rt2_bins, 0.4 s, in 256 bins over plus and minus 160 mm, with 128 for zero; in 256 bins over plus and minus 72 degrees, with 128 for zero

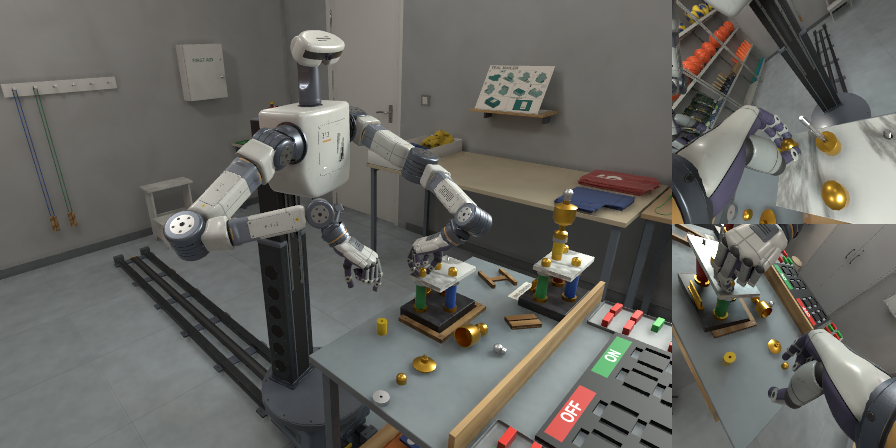R 401 -300 201, 0 0 -100, 96 26 0, 32, tips 15 14 125, 15 79 126, 7 44 74, -10 40 66, -21 39 59. L 484 -97 166, -12 -2 -99, 99 12 -12, 12, tips 27 -35 123, 23 -65 125, 5 -59 124, -9 -40 58, -21 -39 53. Base. Camera 870 -1145 775, -50 78 -38, 85 53 -3

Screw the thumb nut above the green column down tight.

0 128 128 128 128 128 128 170 128 128 128 128 128 128 128 128 128 128 128 128 128 128 128 128 128 128 127 128 126 255 125 128 128 128 129 127 128 128 128 127 127 127 128 127 127 128 128 128
